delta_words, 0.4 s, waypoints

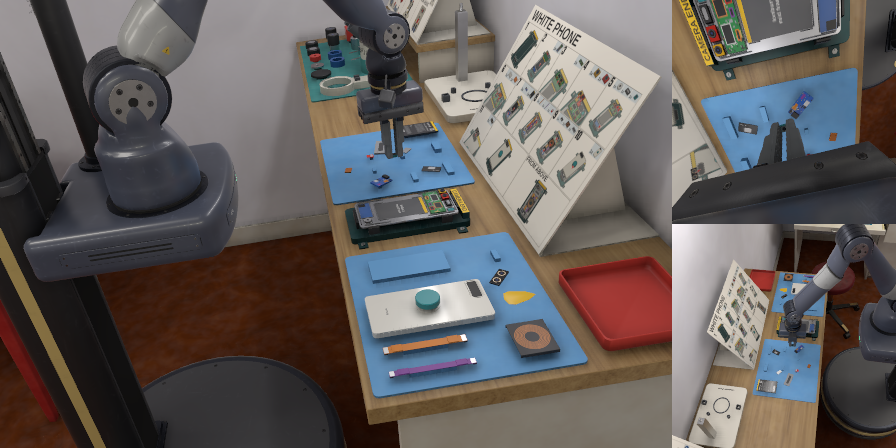R 48 523 1065, 1 100 1, -98 1 -20, 9. Base. Camera 593, -6 53 84, 99 12 0

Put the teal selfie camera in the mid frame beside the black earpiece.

R right 53 up 1 near 106 cw 3 close 2 B500500500
